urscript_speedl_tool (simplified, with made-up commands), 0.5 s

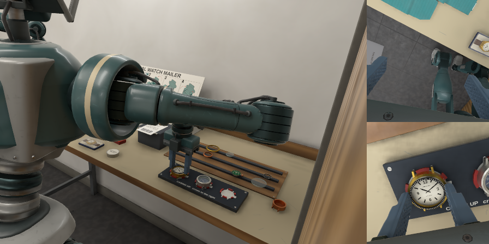R 17 448 722, -1 100 0, 83 1 -55, 48. L -519 262 946, 0 100 0, 95 0 -32, 110. Base. Camera 486, 2 37 93, 100 -7 0

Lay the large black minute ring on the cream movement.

right: speedl(in_tool([0.001, 0.001, 0.001, 0.00, 0.00, 0.00]), a=5)
right: rq_move(155)
left: speedl(in_tool([0.000, 0.000, 0.000, 0.00, 0.00, 0.00]), a=5)
left: rq_move(0)
set_base([0.000, 0.000, 0.000])
